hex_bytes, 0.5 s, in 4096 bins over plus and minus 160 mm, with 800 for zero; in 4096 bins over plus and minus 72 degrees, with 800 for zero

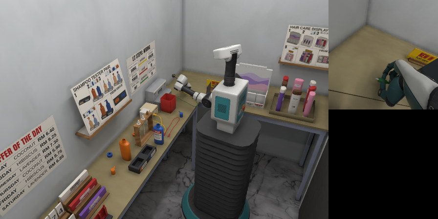R 127 1227 2070, -19 97 15, 62 0 79, 1, tips 17 35 106, 21 55 108, 7 45 62, -10 43 56, -22 42 51. Base. Camera 1264, -2 57 82, 100 4 0

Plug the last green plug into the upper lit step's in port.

93C41C5BD8337CA715FFF8008008007FE7F47FD800800800800800800800800800800800800
